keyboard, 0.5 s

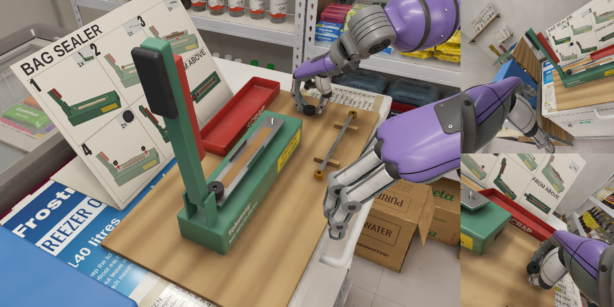R 146 527 755, 0 100 0, -82 0 57, 21, tips 14 24 124, 24 62 126, 6 58 126, -10 43 56. L 139 283 238, 0 100 0, 99 0 -13, 96, tips 15 12 123, 21 -106 124, 4 -106 125, -13 -107 122. Camera 556, -4 66 75, 100 6 0

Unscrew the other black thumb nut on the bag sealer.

R> a1 r40 z23 thumb 0 -8 0 index 0 12 0 middle 0 16 0 ring 0 -3 7
